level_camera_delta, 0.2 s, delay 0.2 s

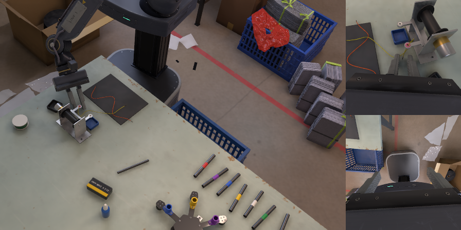R -231 851 1176, 0 100 0, -85 0 52, 110. L -190 1063 815, 35 67 -65, -88 0 -48, 18. Camera 1882, 10 79 60, 99 -13 0

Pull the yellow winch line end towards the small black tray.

L500501499500500500496
